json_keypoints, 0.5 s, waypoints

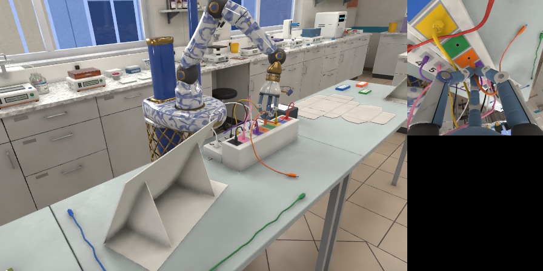R 461 108 171, 8 -32 -94, 47 -82 32, 3, tips 0 -10 146, 8 3 147, -9 4 147. Base. Camera 1106 -790 593, -70 58 -42, 66 75 -4
{"arm": {"points": [451.0, 146.7, 284.5, 455.3, 117.7, 167.5, 466.1, 98.5, 175.0], "thumb": [0.0, -10.4, 145.6], "index": [8.5, 2.7, 146.7], "middle": [-8.7, 3.7, 147.5]}, "base": [0.0, 0.0, 0.000]}

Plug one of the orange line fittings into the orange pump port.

{"arm": {"points": [450.6, 143.7, 279.4, 454.8, 116.3, 162.2, 464.1, 99.6, 168.1], "thumb": [0.0, -6.5, 143.7], "index": [5.7, -0.1, 144.9], "middle": [-5.7, 0.2, 145.5]}, "base": [0.0, -0.1, 0.000]}
